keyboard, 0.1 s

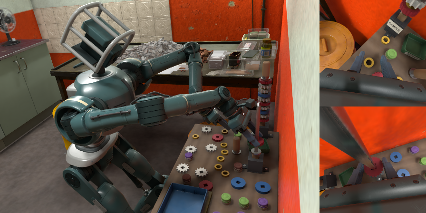R 288 600 823, 58 75 -31, -46 -1 -89, 49. L 231 693 1085, 67 74 9, 14 -1 -99, 43. Base. Camera 741, -5 46 89, 99 12 0

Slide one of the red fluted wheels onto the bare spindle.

R> f7 x5
